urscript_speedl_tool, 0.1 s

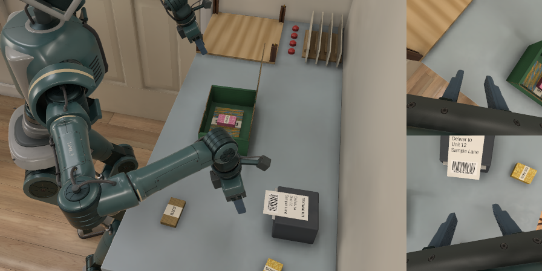R 88 860 610, 25 97 6, 15 2 -99, 67. L -3 851 1243, 40 91 9, 21 0 -98, 40. Base. Camera 995, 0 72 69, 100 0 0

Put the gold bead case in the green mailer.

speedl(in_tool([0.125, 0.238, 0.042, -0.30, 0.12, 0.86]), a=5) # right
rq_move(99) # right
speedl(in_tool([0.000, 0.000, 0.000, 0.00, 0.00, 0.00]), a=5) # left
rq_move(163) # left
set_base([0.000, 0.000, 0.00])
